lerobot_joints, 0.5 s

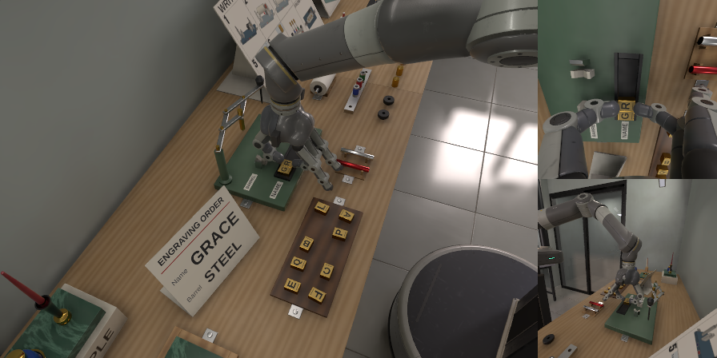R joints -50 61 -47 89 34 64 139, 638 194 887, -1 0 -100, -99 -16 1, 20, tips 0 -24 158, 30 109 169, 0 19 160, -30 106 171. Torso joints 822. Camera 307 703 1597, 38 -49 -78, -84 -54 -6
{"j1.pos": -49.6, "j2.pos": 60.7, "j3.pos": -47.1, "j4.pos": 88.7, "j5.pos": 34.3, "j6.pos": 64.2, "j7.pos": 138.7, "grip.pos": 13, "thumb_x.pos": 0.0, "thumb_y.pos": -24.0, "thumb_z.pos": 158.3, "index_x.pos": 30.3, "index_y.pos": 109.4, "index_z.pos": 169.3, "middle_x.pos": 0.0, "middle_y.pos": 19.3, "middle_z.pos": 160.3, "ring_x.pos": -30.3, "ring_y.pos": 106.5, "ring_z.pos": 170.6, "t1.pos": 821.6}

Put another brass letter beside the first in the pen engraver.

{"j1.pos": -49.7, "j2.pos": 60.8, "j3.pos": -47.0, "j4.pos": 88.7, "j5.pos": 34.4, "j6.pos": 64.1, "j7.pos": 138.7, "grip.pos": 18, "thumb_x.pos": 0.0, "thumb_y.pos": -27.8, "thumb_z.pos": 158.3, "index_x.pos": 30.3, "index_y.pos": 110.5, "index_z.pos": 169.2, "middle_x.pos": 0.0, "middle_y.pos": 22.7, "middle_z.pos": 160.2, "ring_x.pos": -30.3, "ring_y.pos": 106.1, "ring_z.pos": 170.8, "t1.pos": 821.5}
